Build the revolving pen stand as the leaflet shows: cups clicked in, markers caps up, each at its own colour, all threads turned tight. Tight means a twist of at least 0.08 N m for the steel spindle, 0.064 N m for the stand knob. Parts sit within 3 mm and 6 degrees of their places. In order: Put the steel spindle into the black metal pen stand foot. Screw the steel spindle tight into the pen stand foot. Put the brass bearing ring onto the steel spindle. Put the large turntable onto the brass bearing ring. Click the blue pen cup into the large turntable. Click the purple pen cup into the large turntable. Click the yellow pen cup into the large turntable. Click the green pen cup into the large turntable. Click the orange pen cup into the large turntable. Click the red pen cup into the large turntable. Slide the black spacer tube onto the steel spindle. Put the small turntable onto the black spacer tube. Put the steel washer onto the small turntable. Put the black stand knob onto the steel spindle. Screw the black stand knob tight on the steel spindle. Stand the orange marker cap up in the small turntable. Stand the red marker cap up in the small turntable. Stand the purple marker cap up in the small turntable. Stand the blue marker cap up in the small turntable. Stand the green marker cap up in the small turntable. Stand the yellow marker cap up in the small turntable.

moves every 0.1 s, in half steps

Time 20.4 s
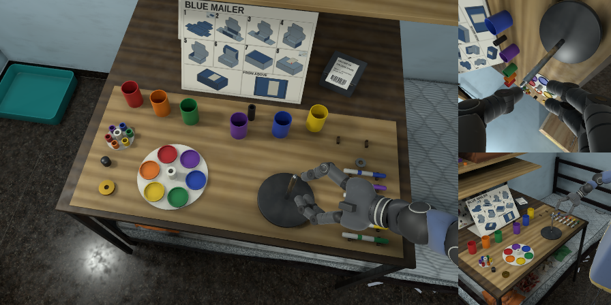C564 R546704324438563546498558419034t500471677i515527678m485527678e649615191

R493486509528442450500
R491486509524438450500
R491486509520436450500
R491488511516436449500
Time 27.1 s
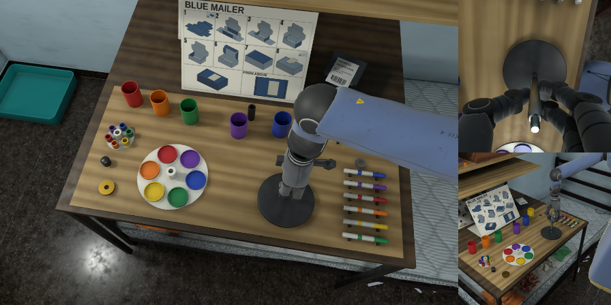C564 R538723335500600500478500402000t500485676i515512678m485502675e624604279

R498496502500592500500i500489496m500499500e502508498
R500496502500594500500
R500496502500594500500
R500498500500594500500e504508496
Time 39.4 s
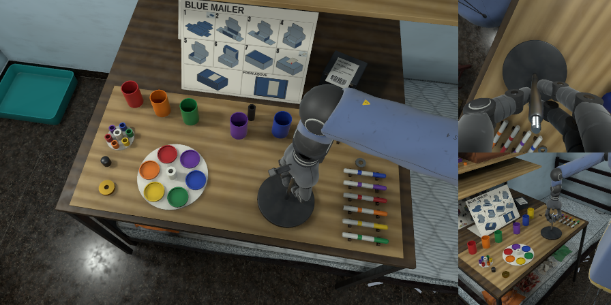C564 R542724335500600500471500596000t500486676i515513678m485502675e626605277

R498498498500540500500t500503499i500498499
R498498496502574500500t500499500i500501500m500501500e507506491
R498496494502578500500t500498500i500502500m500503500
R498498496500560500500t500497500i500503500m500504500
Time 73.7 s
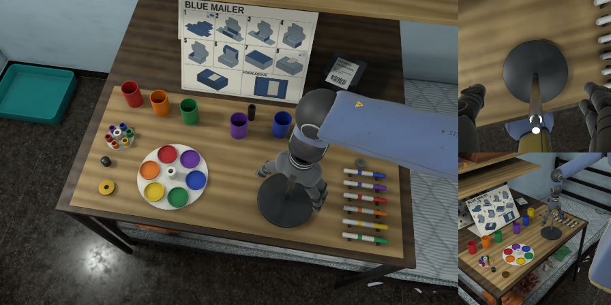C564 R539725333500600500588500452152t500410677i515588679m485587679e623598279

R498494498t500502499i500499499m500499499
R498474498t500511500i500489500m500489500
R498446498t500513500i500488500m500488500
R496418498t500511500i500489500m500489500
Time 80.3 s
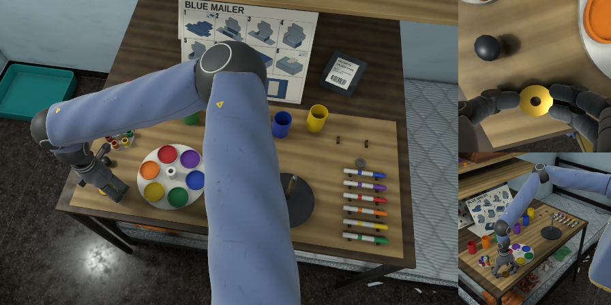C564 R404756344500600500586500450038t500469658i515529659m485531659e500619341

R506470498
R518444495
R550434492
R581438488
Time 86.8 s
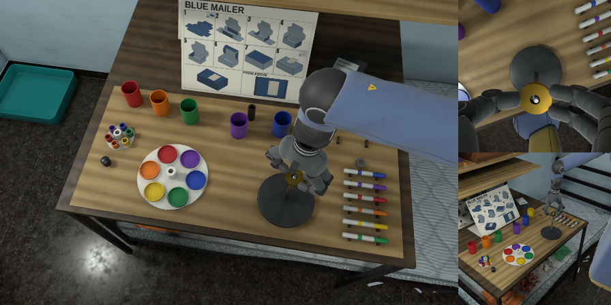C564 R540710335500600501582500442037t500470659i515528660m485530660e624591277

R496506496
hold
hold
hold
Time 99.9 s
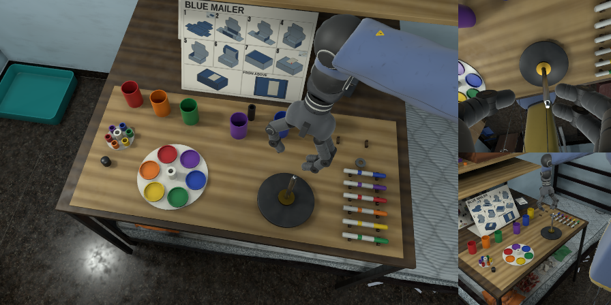C564 R536702346486597479587502451055t500461663i515538665m485537664e616586285

R378484509508492493500e433468567
R374494511508492495500e429486571
R372498509510492497500e425490570
R374500509510492497500
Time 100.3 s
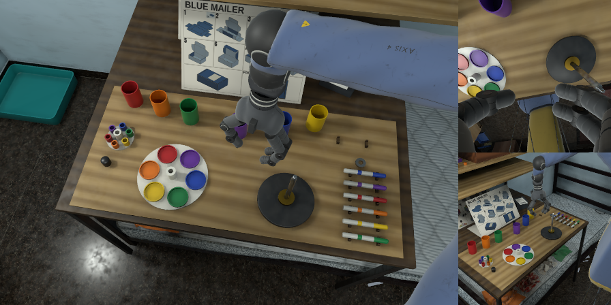C564 R510701349492598484590501456055t500461663i515538665m485537664e600580301

R372498507510492495500
R372508509510492495500e407498569
R374526509510492497500e403508567
R382542509512492497500e404520563
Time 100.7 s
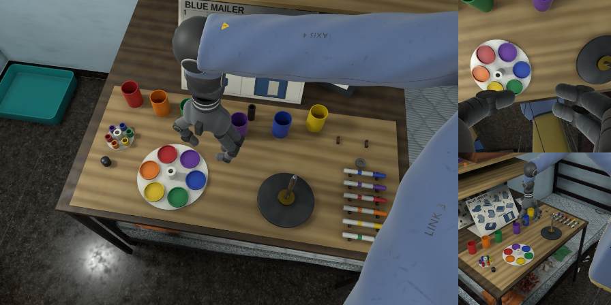C564 R482704351496599490593500462055t500461663i515538665m485537664e577578317

R394558508512492497500e408536559
R406566507510492497500e414542553
R420564506510494499500e423540542
R434554505508496499500
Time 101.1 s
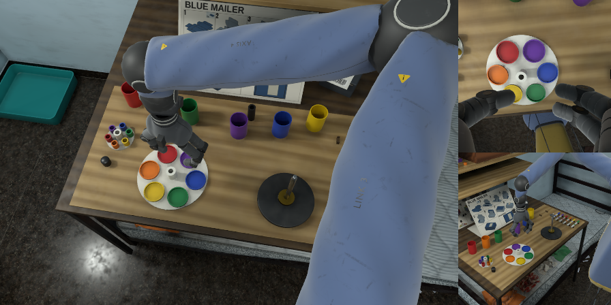C564 R461717354500600497595499467055t500461663i515538665m485537664e556585329

R448542502506496500500
R466528501
R484512501
hold
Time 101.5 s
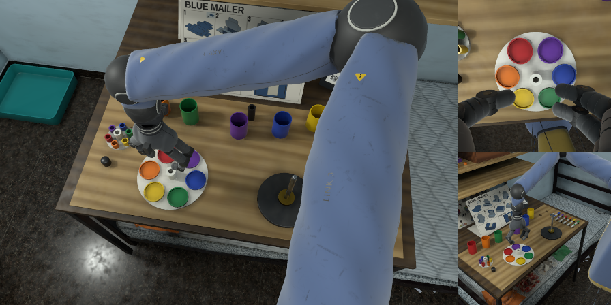C564 R453724354500600499595500469055t500461663i515538665m485537664e548590333

hold
R498498496502500500500
Rt500494505i500505505m500506505
Rt500480513i500521513m500521513
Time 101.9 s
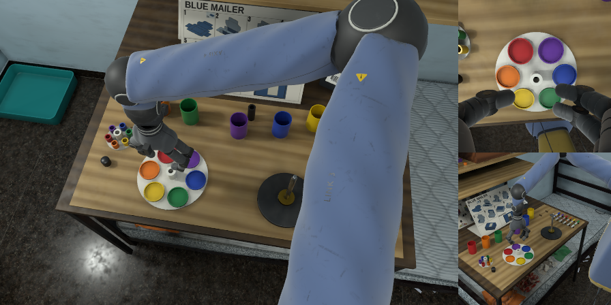C564 R453724354500600500595500469057t500459665i515539666m485539666e548590333

Rt500464514i500533514m500534514
Rt500456508i500539509m500539509
Rt500469501i500532501m500532501
hold
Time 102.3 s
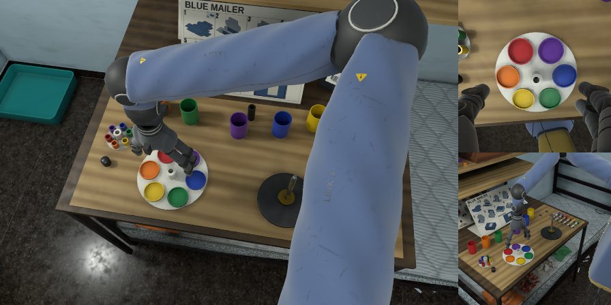C564 R453724354500600500595500469148t500413678i515583680m485583679e548590333

Rt500495499
hold
Rt500503500i500497500m500496500
Rt500512500i500488500m500488500
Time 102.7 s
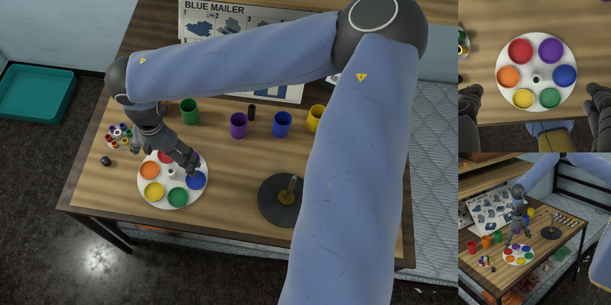C564 R453724354500600500595500469152t500409677i515589678m485589678e548590333

Ri500488500m500488500
R500496498t500509499i500489500m500489500
Rt500507499i500489499m500489499
Rt500506500i500489500m500489500
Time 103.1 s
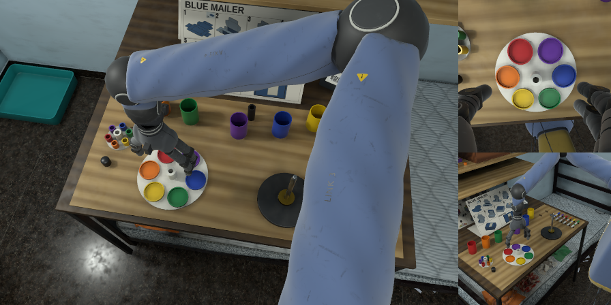C564 R453724354500600500595500469128t500423677i515573678m485573678e548590333

Rt500506500i500489500m500488500
Rt500507500i500488500m500487500
Rt500508500i500488500m500488500
R498498498t500508500i500488500m500488500
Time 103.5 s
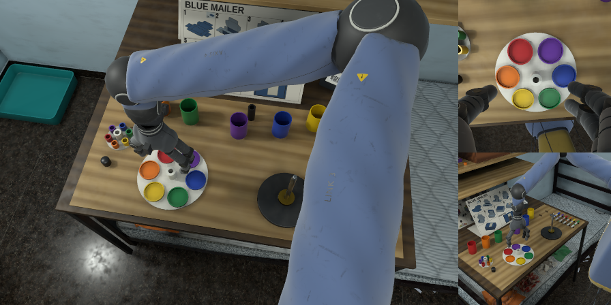C564 R453724354500600500595500469104t500431677i515559678m485558678e548590333

Rt500509500i500488500m500488500
Rt500509500i500488500m500488500
Rt500509500i500488500m500488500
Rt500510500i500488500m500488500
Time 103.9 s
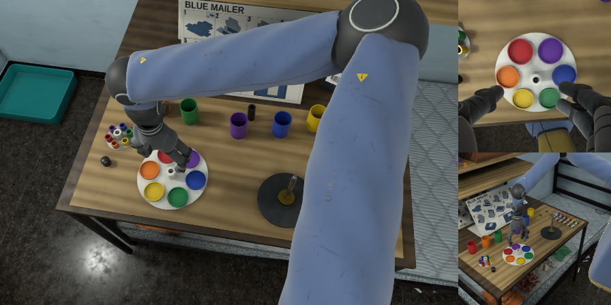C564 R453724354500600500595500469080t500442677i515545678m485544678e548590333

Rt500510500i500488500m500488500
Rt500511500i500489500m500495500
Rt500511500i500495500m500495500
Rt500512500i500496500m500496500
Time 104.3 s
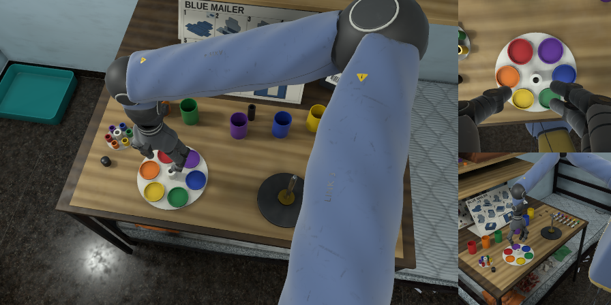C564 R453724354500600500595500469056t500455677i515532678m485534678e548590333

Rt500512500
Rt500502499i500497499
Rt500505498i500495499m500495499
Rt500502500i500499500m500499500
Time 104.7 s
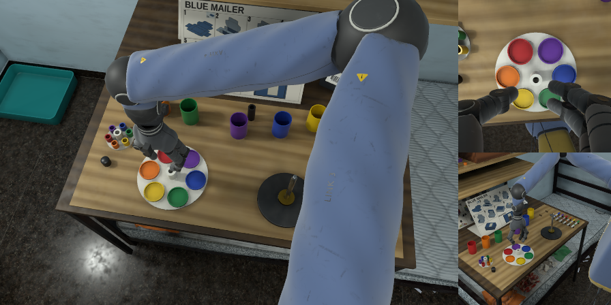C564 R453724354500600500595500469044t500463676i515529678m485530678e548590333

Rt500508499i500497499m500497499
Rt500510498i500495499m500495499
Rt500501500i500503500m500502500
Ri500504501
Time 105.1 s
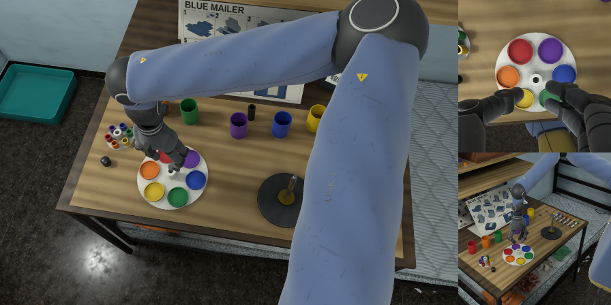C564 R453724354500600500595500469031t500472675i515526677m485526677e548590333

hold
Rt500498501m500502501
R498500498
R498524500
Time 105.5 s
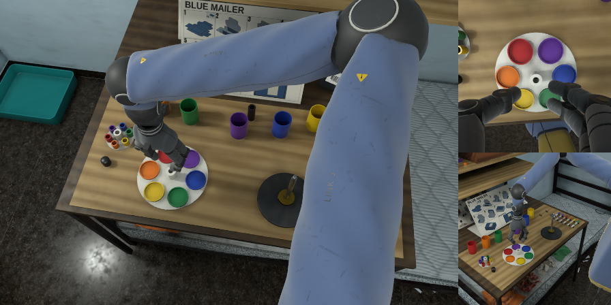C564 R453725355500600500595500469040t500468677i515530678m485531678e548590333

R500554500
R500570498500498500500
R500570500
R500560498e489542509
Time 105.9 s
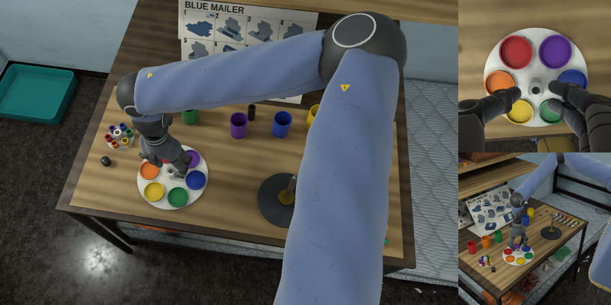C564 R454740355500600499595500470040t500468677i515530678m485531678e546600335

R498544496
R498520498
R500506496
hold
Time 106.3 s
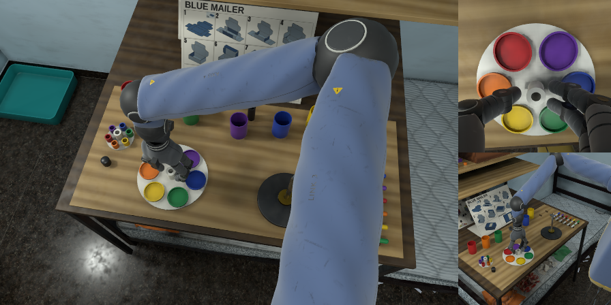C564 R454745355500600500595500470040t500468677i515530678m485531678e545604336

hold
Rt500504500i500497500m500496500
Rt500505500i500495500m500495500
Rt500505500m500494500
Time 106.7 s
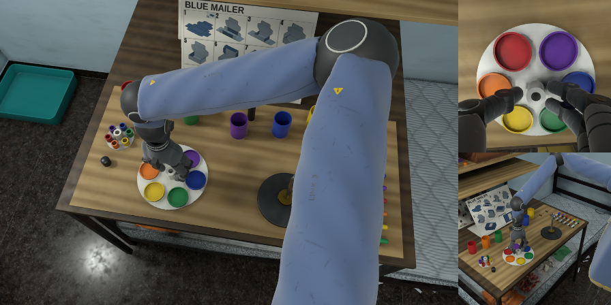C564 R454745355500600500595500470033t500472677i515527678m485527678e545604336

Rt500505500i500495500m500494500
Rt500505500i500495500m500494500
Rt500505500m500494500
Rt500505500i500495500m500494500
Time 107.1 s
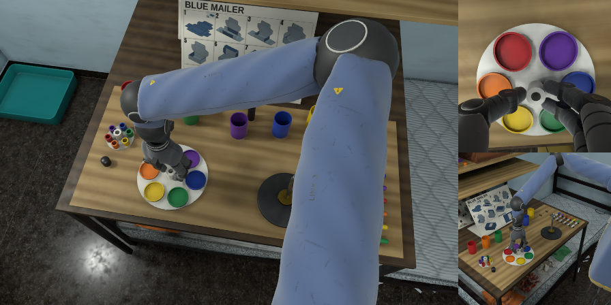C564 R454745355500600500595500470023t500477677i515522678m485521679e545604336

Rt500500499i500495500m500500499
Rt500500499m500500499
Rt500504499i500499500m500496499
Rt500509498i500497499m500491498
Rt500512496i500494497m500489497
Rt500511496m500490497
hold
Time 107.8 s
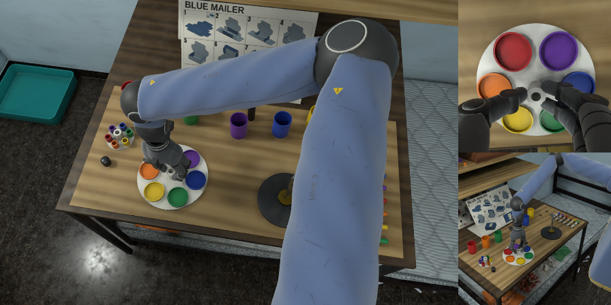C564 R454745355500600500595500470019t500478676i515519677m485520678e545604336

Rt500510497
R498496498
R500492498
R502474498
R506448498
R521420492500504500500t500511496i500494498m500489496
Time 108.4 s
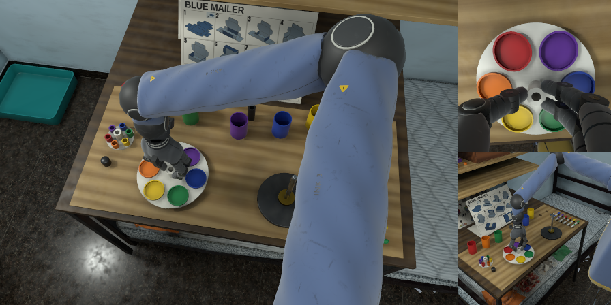C564 R455740355500600500595500470019t500478677i515519677m485521679e547600335

R537402489500506500500t500513496i500493498m500488496e546440475
R549392486500508500500t500514494i500492497m500487495e558430466
R557386484498510498500t500514495e567430459
R561386483498512498500t500513495i500491497e569434455
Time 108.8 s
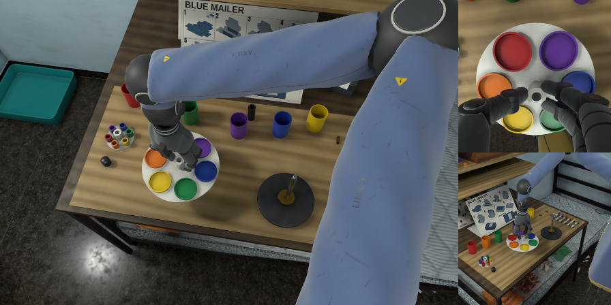C564 R465717352499600501593501464018t500479676i515519677m485521679e561585327

R563390485498510498500e571438451
R575398482498510498500e580442442
R589416477498510498500e587456435
R604442474498510498500e599478430
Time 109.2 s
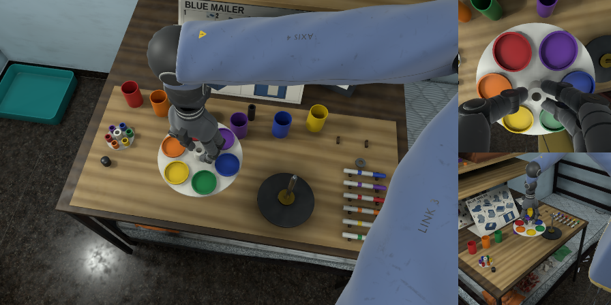C564 R482696348500600501590501457018t500479676i515519677m485521678e578572314

R616468471498510498500e605496426
R624486471500510498500e606506420
R622494471500510498500e602516418
R620496469498512498500e598522415
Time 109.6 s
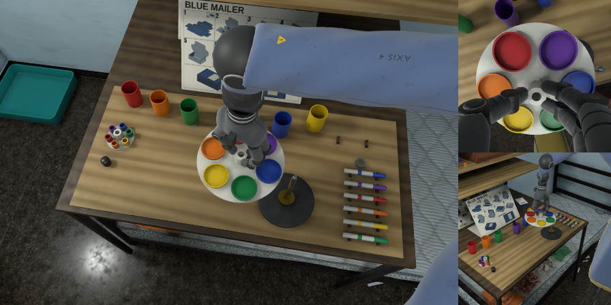C564 R509692342499600501587501450018t500479676i515519677m485520678e601573297

R618496469498510498500e594526411
R606496472500508498500e580526416
R593498477500508498500e563524427
R569504483500506498500e544522447
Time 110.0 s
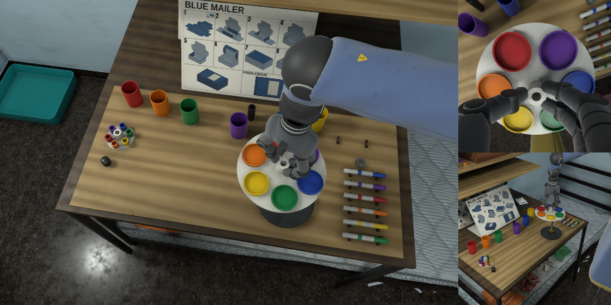C564 R533692336499600500583501444018t500479676i515519677m485520678e619578278

R545508489
R522504494
hold
hold
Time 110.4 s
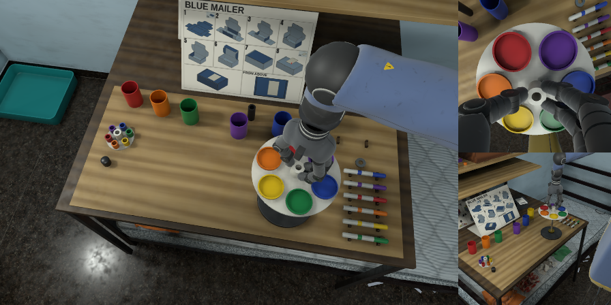C564 R540694335499600500582501443018t500479676i515518677m485520678e623581273

hold
hold
hold
R498512498498502498500
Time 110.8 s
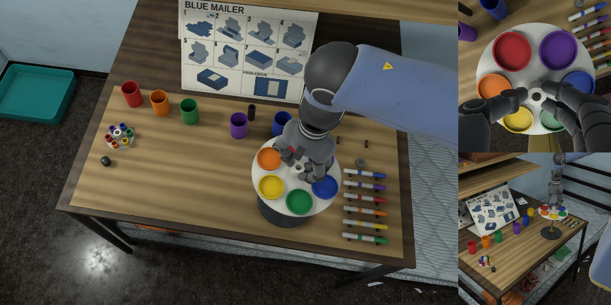C564 R540694335500600500582500443018t500479676i515518677m485520678e623581273

R498526498496502498500
R498518498496500500500
hold
hold
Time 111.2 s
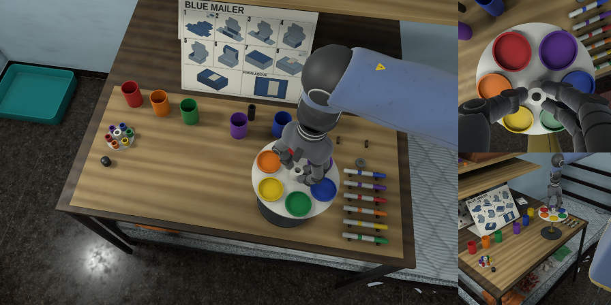C564 R540698335500600498582499443018t500479676i515518677m485520678e623582275

hold
hold
R496496498
hold
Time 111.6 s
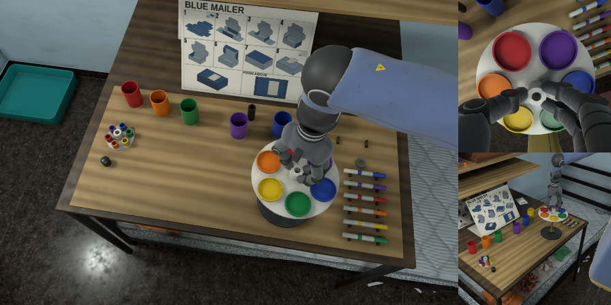C564 R540698335500600498582499443018t500479676i515518677m485520678e623582275

R496496498
hold
hold
R498496496
R498500496
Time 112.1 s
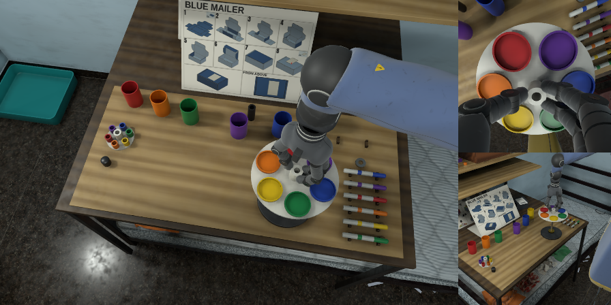C564 R539698335500600498582499443018t500479676i515518677m485520678e622582275

R498504496500498498500
R498504498
R498504498
R498504498
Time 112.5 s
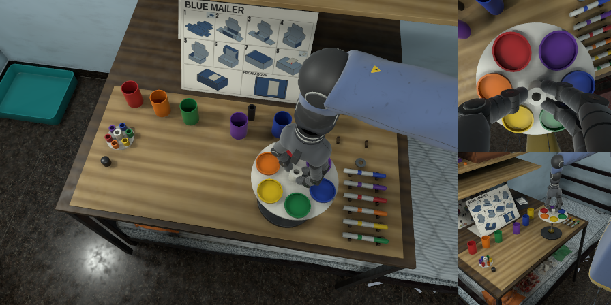C564 R540700335501600498582498443018t500479676i515518677m485520678e622583276

R498506498
R498506498
R498504498
hold
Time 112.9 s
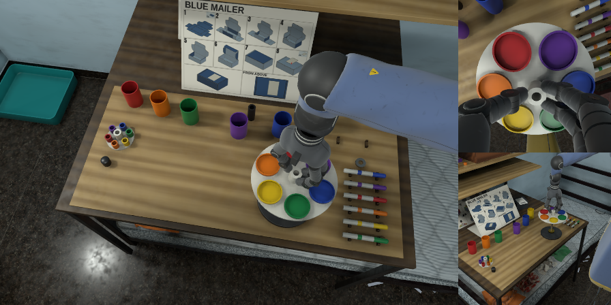C564 R540702335501600498582498443018t500479676i515518677m485520678e622584277

R498498496
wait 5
R498494498
hold
hold
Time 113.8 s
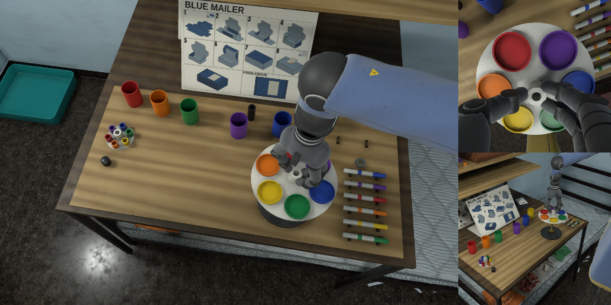C564 R540702335501600498582498443018t500479676i515518677m485520678e622584277

hold
R498516498e502510502
R498536498e502518506
R500550498496500502500e503526508
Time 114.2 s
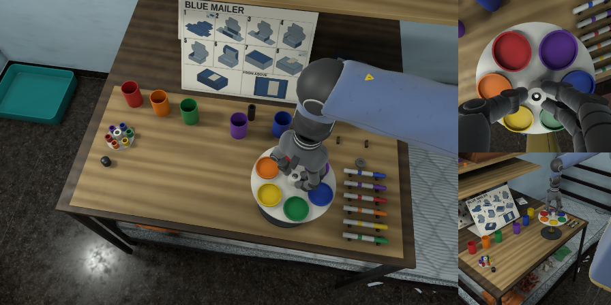C564 R540708335501600497582498443018t500479676i515518677m485520678e622586278

R500554500491500509500e504532506
R500556502483500513500e503538510
R502556502477500516500e497540516
R502558502473500518500e492538523
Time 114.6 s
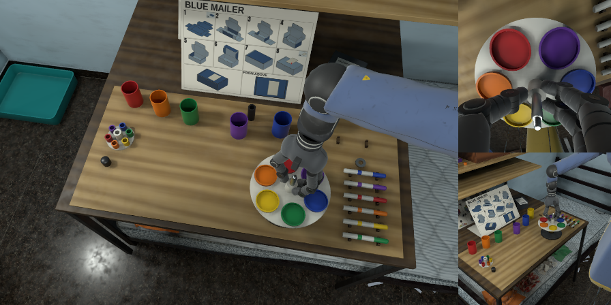C564 R540722335491598482583498444018t500479676i515518677m485520678e621593282

R500558502473502520500
R500556500481502515500
R498554500489500509500
R498542498
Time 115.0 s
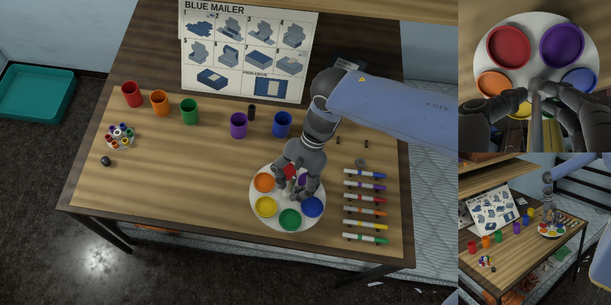C564 R540735336482594470583498444018t500479676i515518677m485521679e618601287

R498530496
R498514496
hold
hold
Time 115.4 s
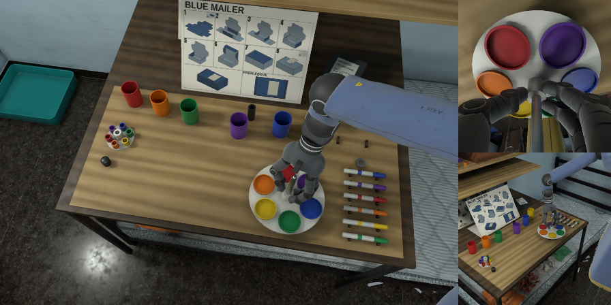C564 R540738335482594470583498444018t500479676i515518677m485521678e618603288

R498498498
R498496498
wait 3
R498496498
hold
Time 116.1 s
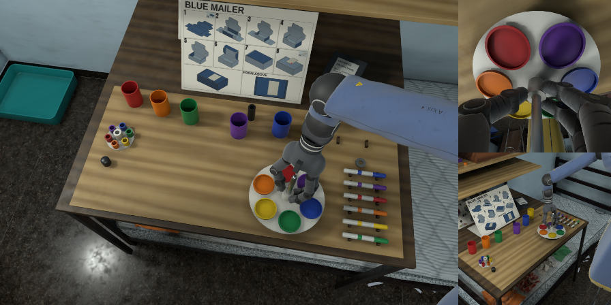C564 R540737336482594470582498443018t500479676i515518677m485521678e618603288

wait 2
Ri500493498
R498498498t500506498i500496499m500494498
R498500498t500499500i500500501m500501500
Rt500498500i500502500m500502500
Rt500497500i500503500m500503500
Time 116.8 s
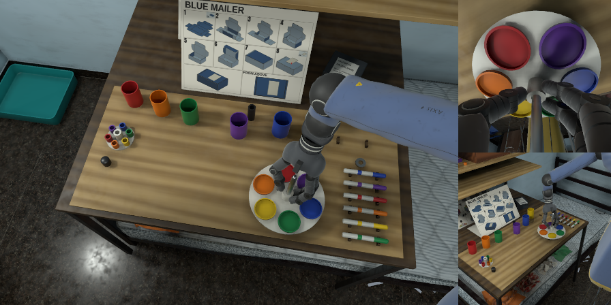C564 R540738336482594470582498443022t500477677i515520677m485523679e618603288

Rt500497500i500504500m500503500
Rt500492500i500510500m500508499
Rt500484500i500518501m500516499
Rt500481500i500521501m500519499
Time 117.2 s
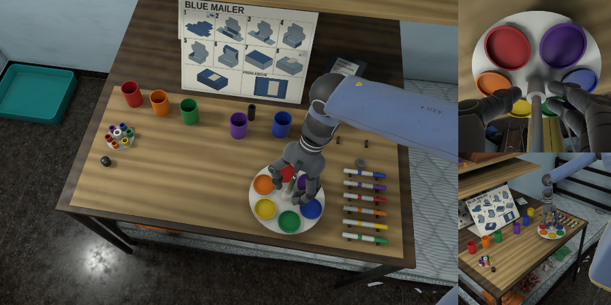C564 R540738336481594470582498444046t500465677i515533678m485534678e618603288

Rm500514500
Rt500492500
hold
hold
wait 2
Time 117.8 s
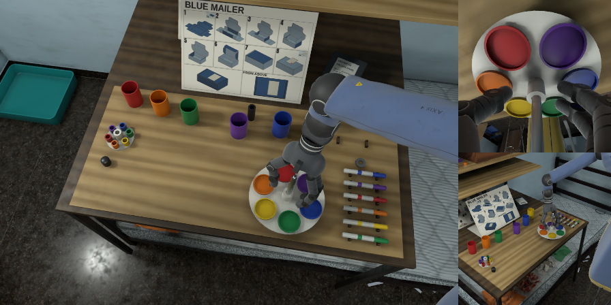C564 R540738336481594470582498444068t500454677i515544678m485544678e618603288

R503486508
R514472525
R516460551502502498500
R512456579508508495500
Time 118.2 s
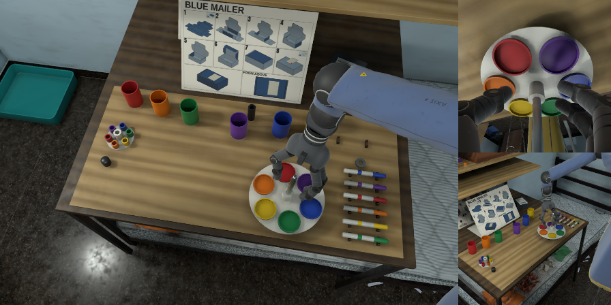C564 R543733342481594471582498443068t500454677i515544678m485544678e617601289

R501458600513512491500e468476532
R490466611519516487500e463478539
R482470616521520482500e455482545
R482472616523520482500e448486550
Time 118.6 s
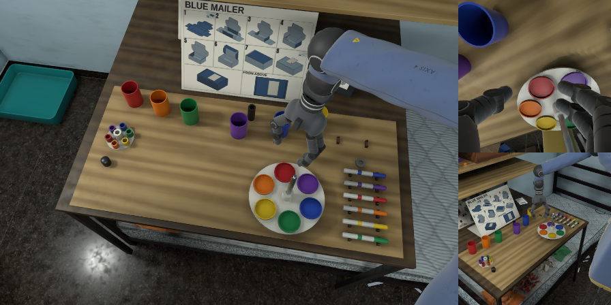C564 R542726366487598484574499433068t500454677i515544678m485544678e609596297

R482474610521518482500e446488550
R483476596519516485500e445490548
R486482577515512487500
R488484561511508491500
